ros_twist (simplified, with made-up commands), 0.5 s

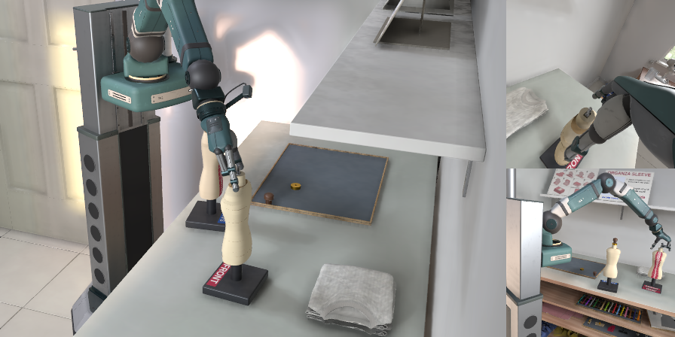R 727 -295 289, 31 21 -93, 61 -79 2, 71, tips 15 -12 123, 16 105 124, 7 44 74. Base. Camera 1542 -1178 861, -60 68 -42, 74 67 3

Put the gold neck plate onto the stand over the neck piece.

twist: {linear: {x: -0.001, y: 0.003, z: 0.107}, angular: {x: 0.00, y: 0.00, z: 0.00}}
gripper: {position: 0.037}
thumb: {thumb_x: 0.000, thumb_y: 0.043, thumb_z: -0.025}
index: {index_x: 0.000, index_y: -0.047, index_z: -0.028}
middle: {middle_x: 0.000, middle_y: 0.000, middle_z: 0.000}
cmd_vel: {linear: {x: 0.000, y: 0.000}, angular: {z: 0.000}}
